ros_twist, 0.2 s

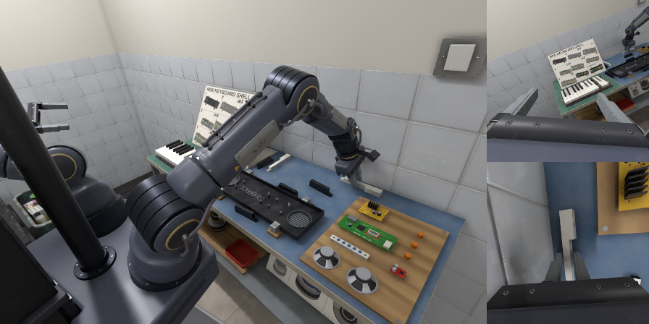R 645 -436 12, 25 -25 -94, -92 23 -31, 21. L 217 486 297, 87 -44 -22, -49 -78 -38, 110. Base. Camera -137 -533 546, 70 51 -51, 54 -84 -10

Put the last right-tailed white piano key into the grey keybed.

right_twist: {linear: {x: 0.000, y: 0.000, z: 0.000}, angular: {x: 0.00, y: 0.00, z: 0.00}}
right_gripper: {position: 0.000}
left_twist: {linear: {x: 0.000, y: 0.000, z: 0.000}, angular: {x: 0.00, y: 0.00, z: 0.00}}
left_gripper: {position: 0.110}
cmd_vel: {linear: {x: 0.000, y: 0.000}, angular: {z: 0.00}}
